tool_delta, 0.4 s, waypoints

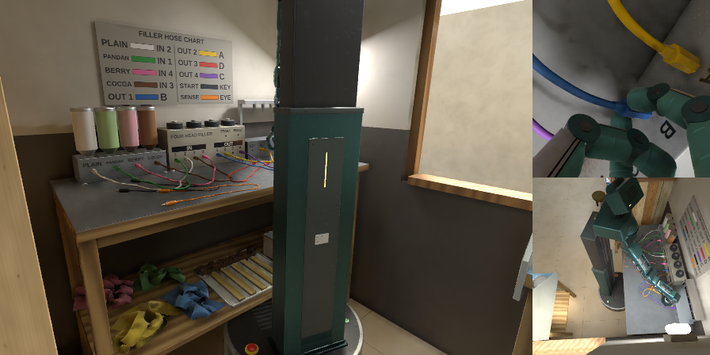R 43 249 1548, -31 91 28, -57 -41 71, 22, tips 0 29 106, 13 7 150, -12 7 150. Base. Camera 298, 0 25 97, 100 -1 0

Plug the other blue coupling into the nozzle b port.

R501503501500494497485t500500501i478487484m522487484 B500500500
